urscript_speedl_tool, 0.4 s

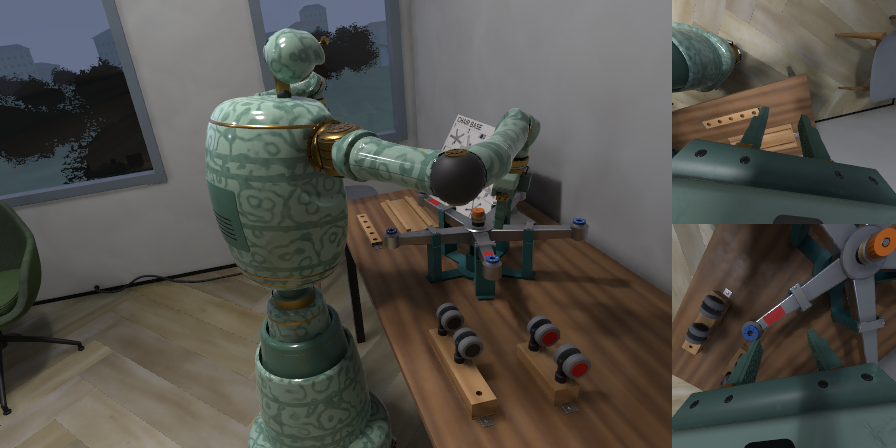R 329 480 983, -10 99 7, 49 -1 87, 63. L -113 435 1758, 1 100 0, 33 -1 94, 42. Base. Camera 737, -5 41 91, 99 13 0

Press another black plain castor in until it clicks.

speedl(in_tool([0.055, -0.214, 0.084, 0.07, -0.11, -0.70]), a=5) # right
rq_move(110) # right
speedl(in_tool([0.000, 0.000, 0.000, 0.00, 0.00, 0.00]), a=5) # left
rq_move(158) # left
set_base([0.000, 0.000, 0.000])
